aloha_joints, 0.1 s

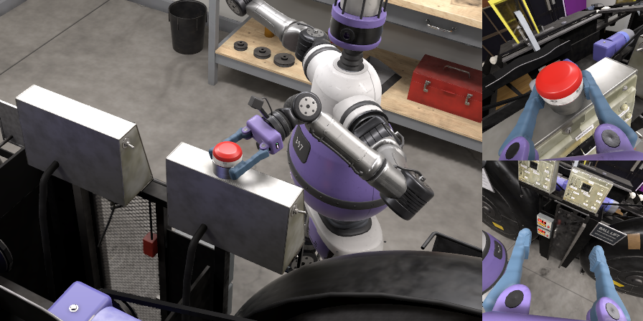R joints 96 65 -29 98 -56 88 -5, 389 -297 1499, 44 80 -40, 88 -48 -1, 100. L joints 144 67 -103 96 -118 72 45, 554 487 1500, 90 31 -29, 33 -94 0, 59. Torso joints 323. Camera 896 1601 2510, -24 -72 -65, -96 28 4
[2.505, 1.170, -1.793, 1.675, -2.053, 1.257, 0.789, 0.59, 1.675, 1.132, -0.514, 1.711, -0.972, 1.538, -0.080, 1.00, 0.323]

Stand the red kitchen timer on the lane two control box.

[2.505, 1.170, -1.795, 1.677, -2.053, 1.259, 0.786, 0.50, 1.677, 1.131, -0.514, 1.710, -0.973, 1.538, -0.080, 1.00, 0.323]
